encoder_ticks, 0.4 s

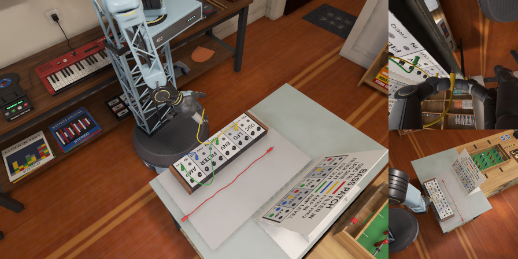R joints 46 45 9 134 -101 -31 -87, 487 -122 941, 31 52 -80, -85 52 1, 5, tips 0 -17 157, 30 99 175, 0 11 159, -30 99 175. Torso joints 660. Base. Camera 941 -617 1787, -42 39 -82, 74 67 -6
2569,2564,2145,3577,897,1694,1062,5,0,-17,157,30,99,175,0,11,159,-30,99,175,660,0,0,2048

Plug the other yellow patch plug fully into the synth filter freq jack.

2524,2503,2097,3475,738,1574,1293,0,0,0,148,30,99,175,0,-15,142,-30,99,175,660,0,0,2048
